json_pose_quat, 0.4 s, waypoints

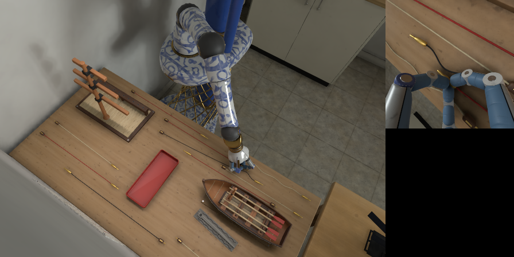R 301 580 6, -7 44 -89, 14 -88 -45, 5, tips 0 -10 130, 10 4 132, -10 3 132. Base. Camera 804 649 1152, -38 -28 -88, -68 73 6
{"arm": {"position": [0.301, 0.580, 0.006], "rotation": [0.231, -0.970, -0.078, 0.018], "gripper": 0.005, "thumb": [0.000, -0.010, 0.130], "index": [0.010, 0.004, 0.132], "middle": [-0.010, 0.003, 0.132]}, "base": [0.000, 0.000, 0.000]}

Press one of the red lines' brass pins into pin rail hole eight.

{"arm": {"position": [0.302, 0.580, 0.035], "rotation": [0.232, -0.970, -0.078, 0.018], "gripper": 0.000, "thumb": [0.000, -0.009, 0.131], "index": [0.004, 0.002, 0.129], "middle": [-0.004, 0.002, 0.129]}}
